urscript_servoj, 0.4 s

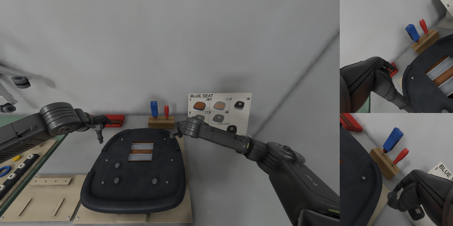R joints 57 33 -73 110 28 -78 63, 526 -54 936, 5 1 -100, 98 18 5, 9, tips 13 22 104, 13 51 106, 6 38 53, -8 35 48, -18 34 44. L joints 57 77 -53 133 58 -75 55, 450 279 1052, 0 0 -100, -100 0 0, 61, tips 13 11 103, 13 -89 104, 5 -37 63, -9 -34 56, -18 -33 50. Torso joints 767. Base. Head 0 42. Camera 136 1 1444, 74 0 -67, 0 -100 0
servoj([0.9914, 0.5695, -1.2679, 1.9172, 0.4897, -1.3558, 1.0927]) # right
rq_move(225) # right
set_thumb([0.013, 0.022, 0.104]) # right
set_index([0.013, 0.051, 0.106]) # right
set_middle([0.006, 0.038, 0.053]) # right
set_ring([-0.008, 0.035, 0.048]) # right
set_little([-0.018, 0.034, 0.044]) # right
servoj([0.9899, 1.3508, -0.9306, 2.3228, 1.0067, -1.3168, 0.9672]) # left
rq_move(62) # left
set_thumb([0.013, 0.011, 0.103]) # left
set_index([0.013, -0.089, 0.104]) # left
set_middle([0.005, -0.037, 0.063]) # left
set_ring([-0.009, -0.034, 0.056]) # left
set_little([-0.018, -0.033, 0.050]) # left
set_torso([0.767])
set_base([0.000, 0.000, 0.0000])
set_head([-0.0012, 0.7321])

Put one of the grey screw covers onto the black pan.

servoj([0.9898, 0.5761, -1.2663, 1.9224, 0.4905, -1.3530, 1.0927]) # right
rq_move(255) # right
set_thumb([0.014, 0.036, 0.101]) # right
set_index([0.015, 0.038, 0.102]) # right
set_ring([-0.008, 0.035, 0.047]) # right
servoj([0.9928, 1.3451, -0.9302, 2.3274, 1.0042, -1.3263, 0.9724]) # left
rq_move(64) # left
set_thumb([0.013, 0.010, 0.103]) # left
set_middle([0.006, -0.037, 0.063]) # left
set_base([0.015, 0.094, -0.0018])
